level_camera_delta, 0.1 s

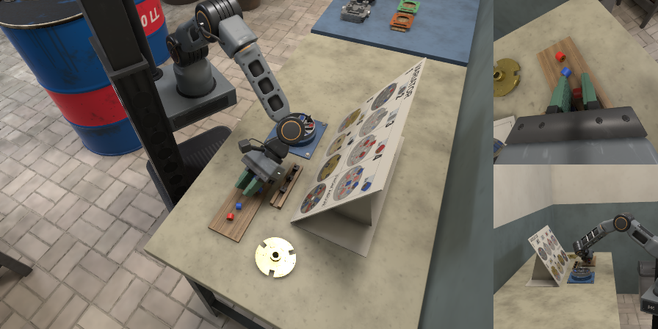R -39 664 431, -63 56 -54, -65 0 76, 21. Base. Camera 706, -4 79 61, 100 5 0

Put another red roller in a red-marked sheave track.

R501500501500500500479 B500500500
